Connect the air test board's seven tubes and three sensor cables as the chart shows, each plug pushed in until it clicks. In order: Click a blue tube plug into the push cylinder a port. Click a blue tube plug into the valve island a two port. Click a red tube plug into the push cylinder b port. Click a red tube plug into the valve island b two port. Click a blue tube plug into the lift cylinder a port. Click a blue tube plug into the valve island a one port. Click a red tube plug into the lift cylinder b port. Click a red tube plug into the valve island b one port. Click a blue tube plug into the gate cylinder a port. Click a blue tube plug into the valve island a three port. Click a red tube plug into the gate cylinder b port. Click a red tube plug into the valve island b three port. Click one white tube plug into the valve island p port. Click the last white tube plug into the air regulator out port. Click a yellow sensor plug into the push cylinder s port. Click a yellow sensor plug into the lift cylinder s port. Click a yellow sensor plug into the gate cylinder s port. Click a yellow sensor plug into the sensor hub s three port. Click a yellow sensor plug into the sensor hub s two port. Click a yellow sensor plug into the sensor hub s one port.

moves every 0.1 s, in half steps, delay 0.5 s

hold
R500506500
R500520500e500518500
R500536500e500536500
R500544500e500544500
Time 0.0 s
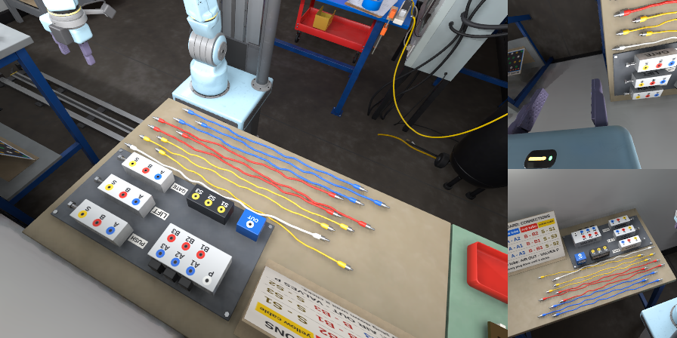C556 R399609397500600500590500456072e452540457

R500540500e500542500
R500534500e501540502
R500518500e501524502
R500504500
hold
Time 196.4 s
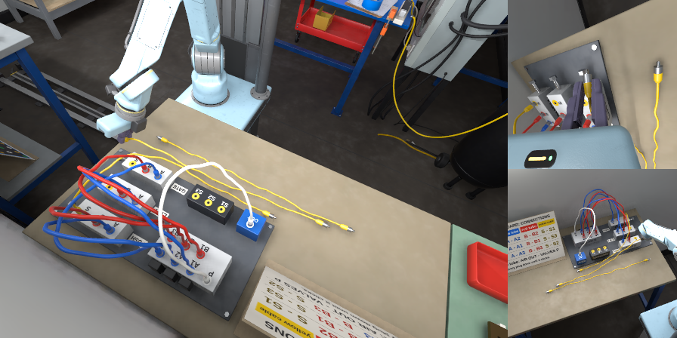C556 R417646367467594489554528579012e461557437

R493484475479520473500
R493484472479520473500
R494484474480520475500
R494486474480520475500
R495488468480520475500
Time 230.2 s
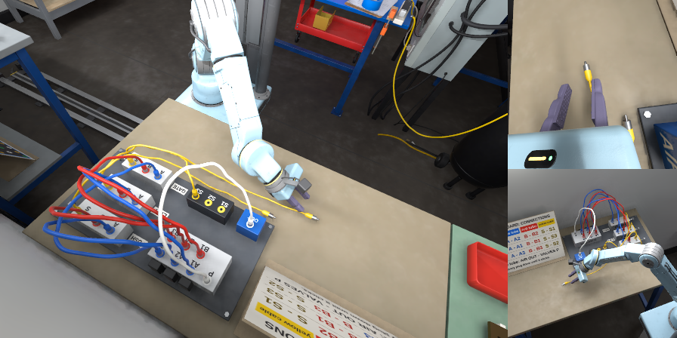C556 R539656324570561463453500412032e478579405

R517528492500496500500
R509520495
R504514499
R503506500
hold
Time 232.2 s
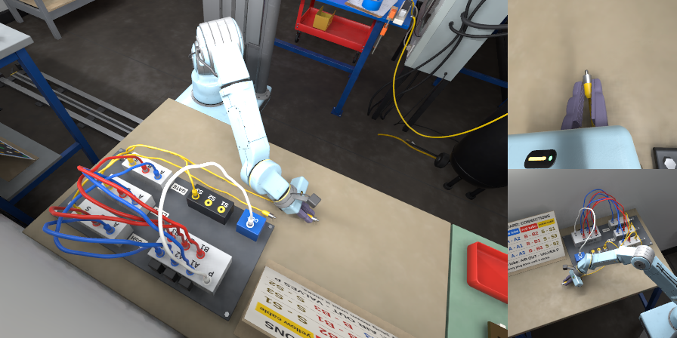C556 R547665321574560469461500408012e482589398

R466466509496484531500
R461474508495484532500
R457484511496484534500
R455486510495482535500
R455488510496482534500
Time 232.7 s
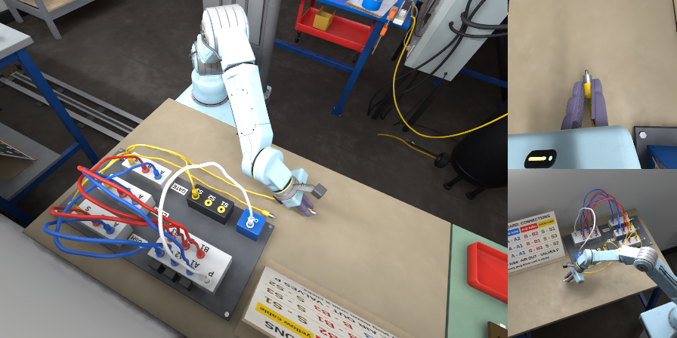C556 R544656322568568472468494406012e484583403

R455486510496484534500
R455486510495484535500
R455488510495482535500
R453486509496482534500
R456486509496484534500
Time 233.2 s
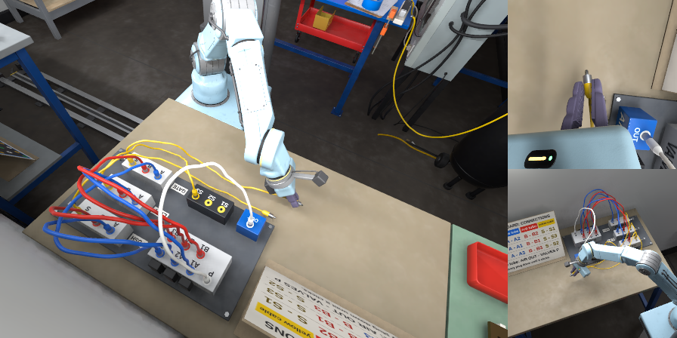C556 R532650325547585478487482402012e489578409

R455486510495484535500
R455486510495482535500
R453486509496482534500
R455486508496482534500
R453484509495482535500
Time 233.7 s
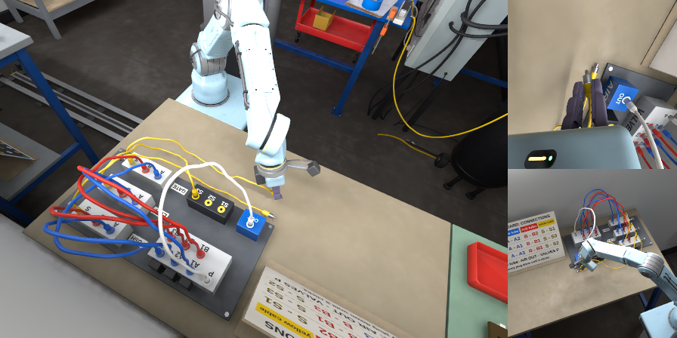C556 R520646328522596480509478403012e492575414

R455484510493484533500
R453484509495484532500
R454484506496484534500
R454488500496484534500
R451494493495484532500
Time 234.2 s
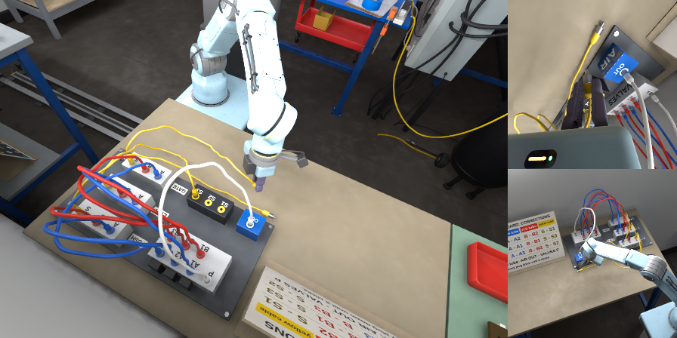C556 R507642330493597477533480407012e494572419

R445504482495484529500
R445512472496486527500
R452518469496492521500
R463522473498494514500
R476518483498496507500
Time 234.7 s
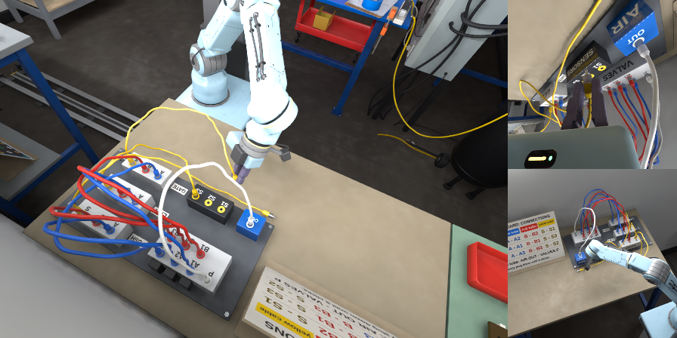C556 R494638332468590470552490415012e497570424

R489512493
R499506498
hold
R500502500
hold
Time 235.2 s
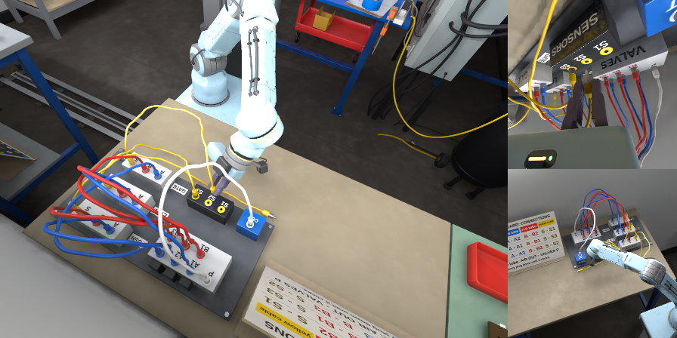C556 R481642325454581464561499421012e498573421

hold
hold
hold
R495502497
R491506492
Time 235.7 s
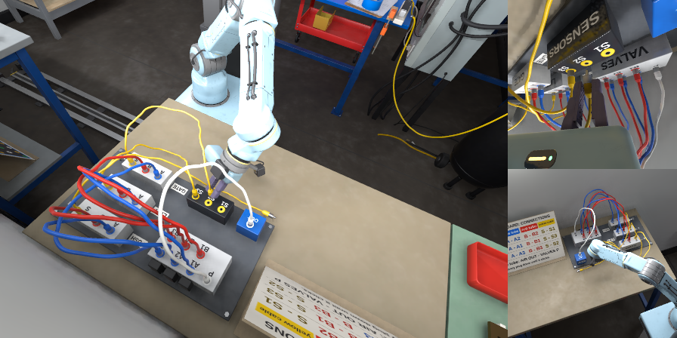C556 R480643325454581463561498421012e498573420

R491510492
R493510495
R496510498501500502500
R497514500
R500514500
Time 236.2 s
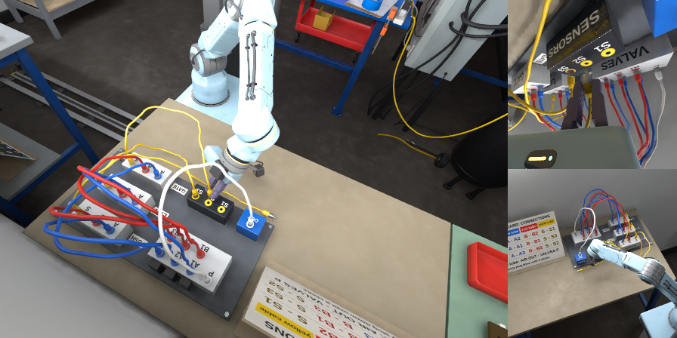C556 R479643324454581463561498421012e498574420

R500514500
R501514502
R500518500
R500522500
R500524500
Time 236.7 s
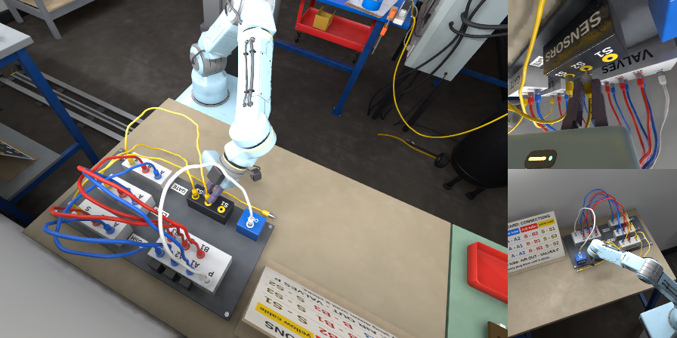C556 R478647323454581464561499421012e498575418

hold
R500516500
hold
hold
R500508500502500499514
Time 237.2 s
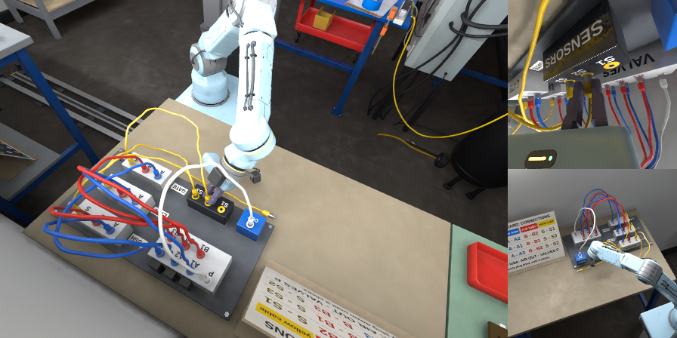C556 R478649323454580463561499421012e499576417

R500502500500500500509
R500498500
R500496500500500500500
hold
R501500502
R505496503
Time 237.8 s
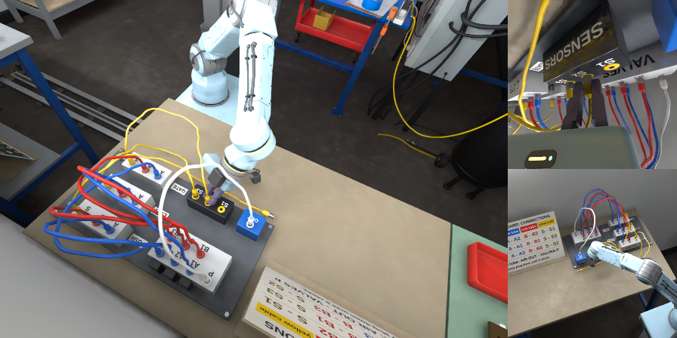C556 R478649323453580463561499421013e500576417

R509494505500500500503
R519488511
R529480520500500497505
R538472531499504493500
R543470535500508487500
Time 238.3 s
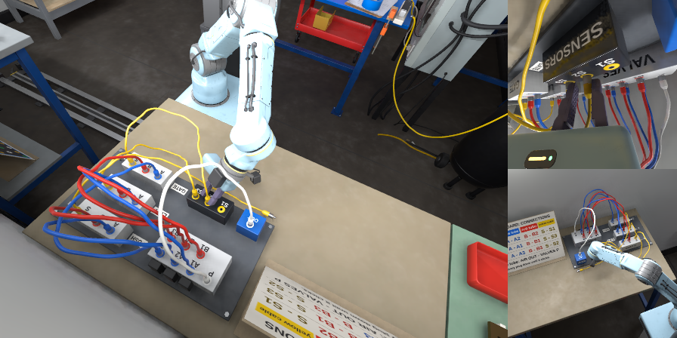C556 R478649323453580463561499421021e500576417

R543472535501514482500
R538476531500516477500
R530486522499518473500
R522496511498520468503
R515504503498522468503
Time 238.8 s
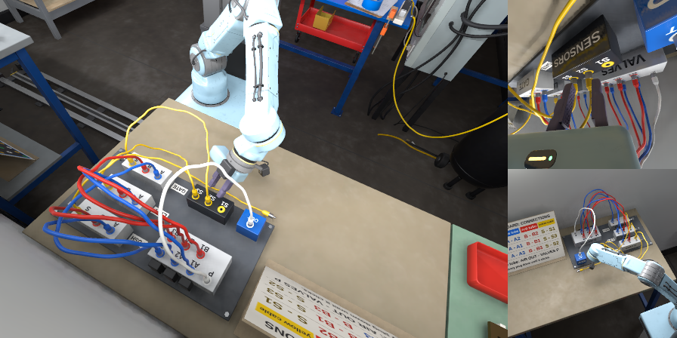C556 R484646327454581463561498421026e501573422

R513508500499520470500
R510510497499520470500
R509510495499520467500
R510510497498520468500
R510510497498520468500
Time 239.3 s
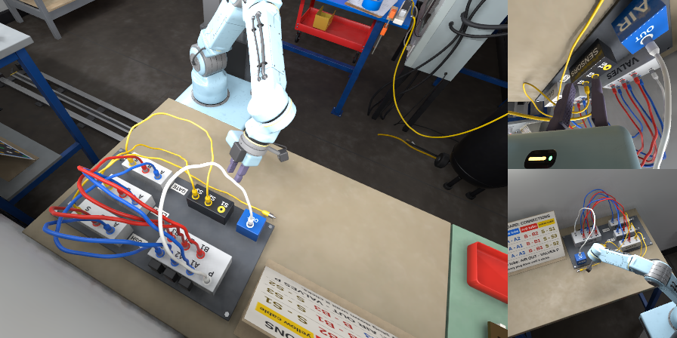C556 R494640334469590468545484412027e498568427

R510510497498520468500
R509510495498520468503
R510508497498520468500
R510508497498520468500
R509508495499520470500
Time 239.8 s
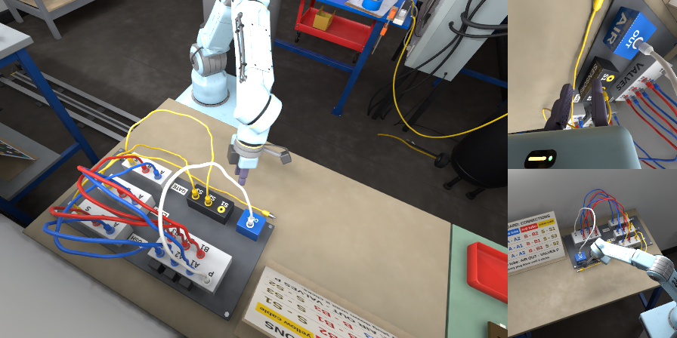C556 R497642334491595470519472406029e492567425

R509508495499520470500
R509508495498520468500
R509508495498520468500
R509508495498520468500
R509508495498518468503
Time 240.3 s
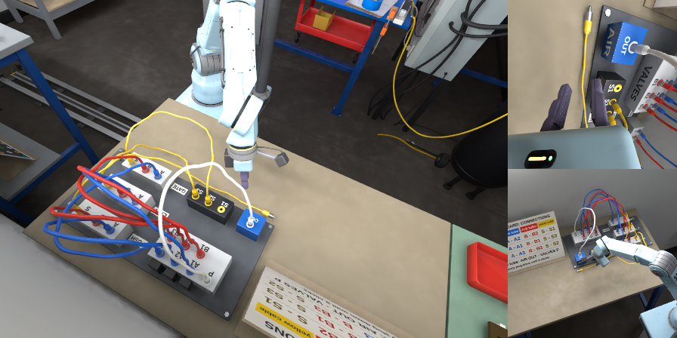C556 R500645333513594467492468406032e486566424

R509508495498520468500
R508508494498520468500
R509506495498520468500e475502491
R508506494498520468500e475504491
R511506494499518470500e468506489
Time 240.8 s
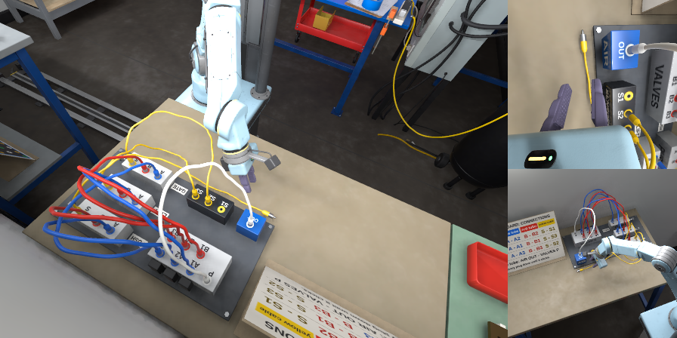C556 R503647331533586461464473410032e479565423

R508508494499518470500
R508512494497518474500
R509516493499514480500
R510518490500508487500
R510520490499506493500
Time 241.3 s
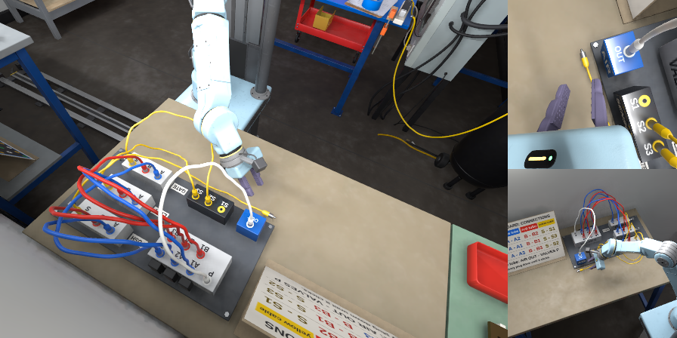C556 R506649330548573452442486420035e472566421

R507514492499502496500
R506512495
hold
hold
hold
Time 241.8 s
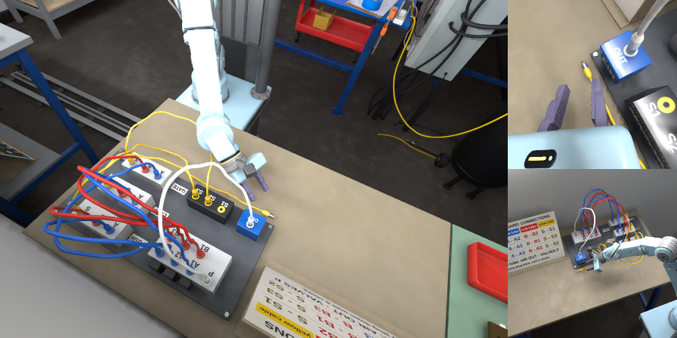C556 R508653328555562444429499429035e466569417

hold
R502502499500500500493
R506506495500502500500
R513514490500502500493
R522524483500502500500
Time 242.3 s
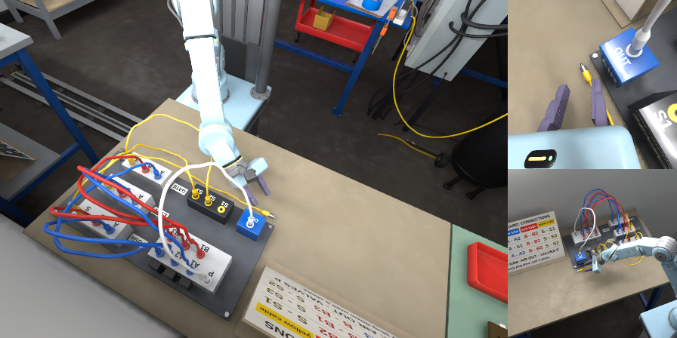C556 R509656326556560443429500430035e466570414

R525532477500502500500
R522532483499502498500
R513530490
R507520492
R503512495
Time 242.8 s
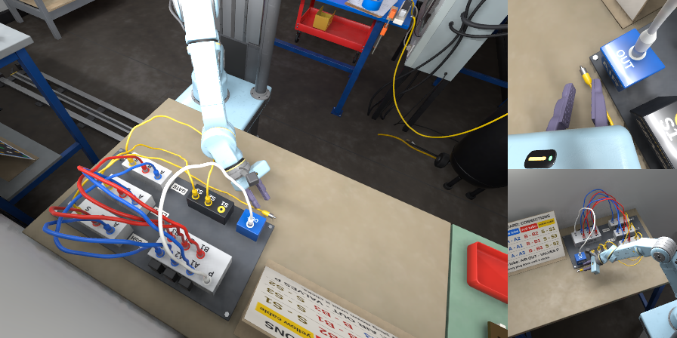C556 R511658325555560442428500431026e467571413

R500508497500502500481
hold
hold
hold
hold
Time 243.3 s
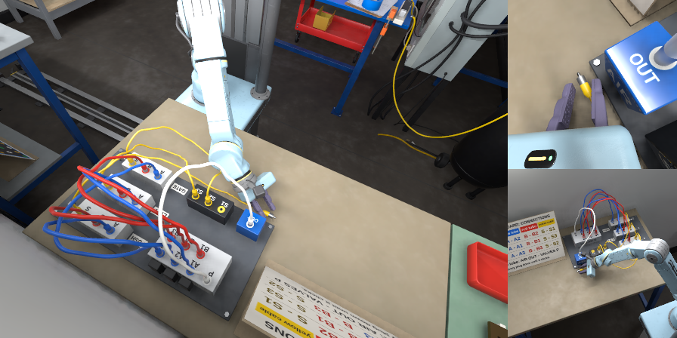C556 R516665321555560442427500431026e471577407

hold
hold
hold
hold
R498498497501500502500
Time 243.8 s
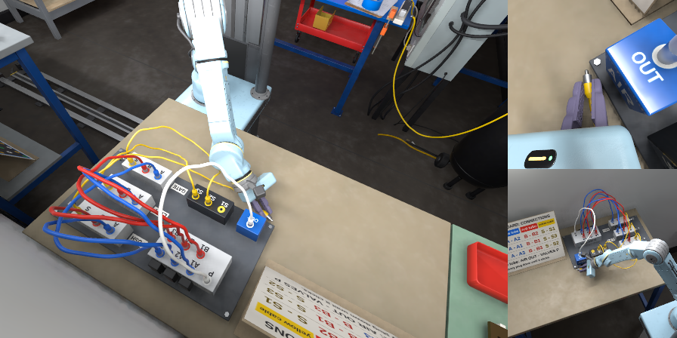C556 R516665321555560441427500432012e471577407

R496490498501498502500
R494472499499496506500
R494460502500494510500
R495458507501490517500
R495462507501486520500e522476528
R493466508502484522500e540480527
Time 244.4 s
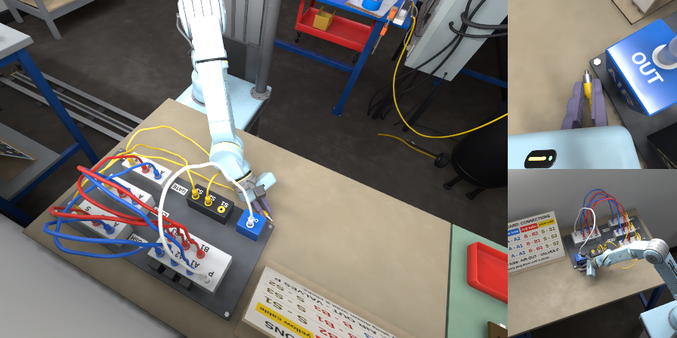C556 R516665321555560442427500431012e471577407

R493474508503482526500
R489480506502482532500
R489486506502480532500
R491488507502480532500
R489490506502480532500
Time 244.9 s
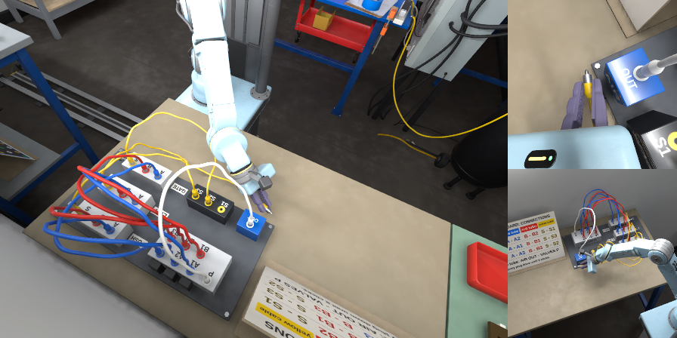C556 R514655323551568447435491425012e471572412

R491488505502480532500
R491490505502480532500
R491490505501480530500
R491488505501480530500
R489488506502480532500
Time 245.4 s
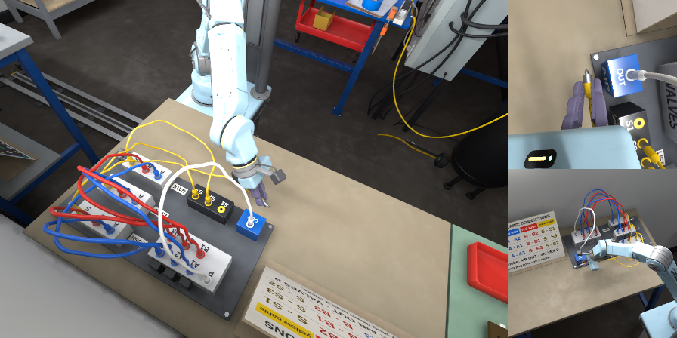C556 R511650324539582457455477414012e481570417

R489488506504480530500
R490488503504480530500
R490488503501480530500
R491488505501480530500
R488486504502480532500
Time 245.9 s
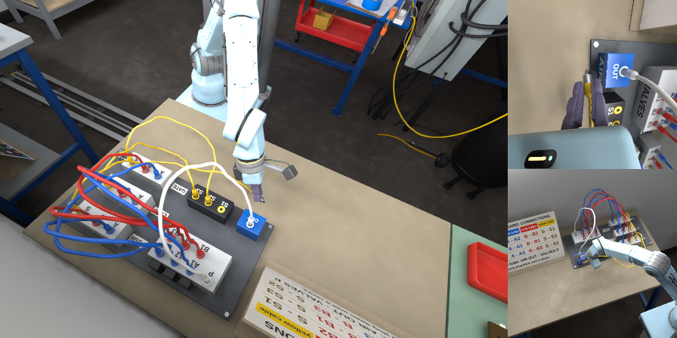C556 R509647326523591464478469408012e489570419

R490486503502480532500
R490486503501480530500
R489486506501480530500
R488486504502480532500
R490486503502480532500
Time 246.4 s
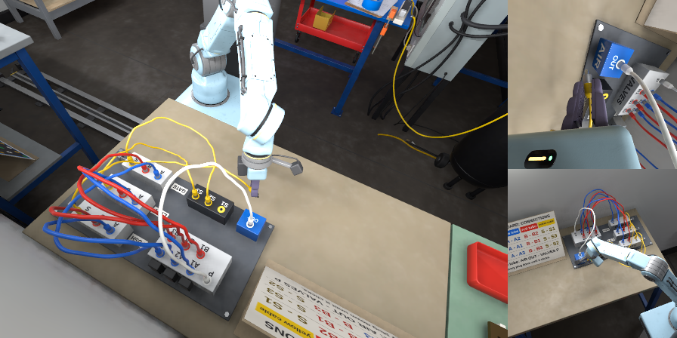C556 R505643327500595469508469405012e494571420

R488486502502480532500
R486488498502480532500
R478494492502482529500
R468502482501482527500
R460510473501484524500
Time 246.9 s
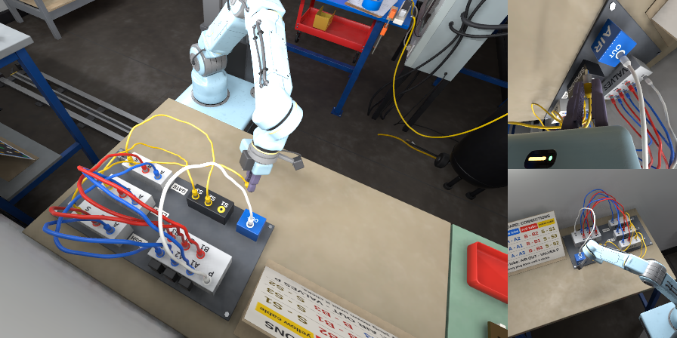C556 R502639328478593469534478409012e500572422

R459518468502486522500
R464522470500490516500
R474518480497492510500
R487514490499496506500
R495508497
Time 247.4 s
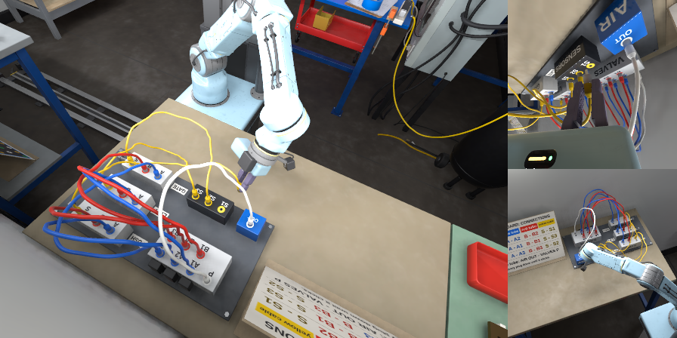C556 R496638326460585465555492417012e504574422

hold
R500502500
hold
hold
hold
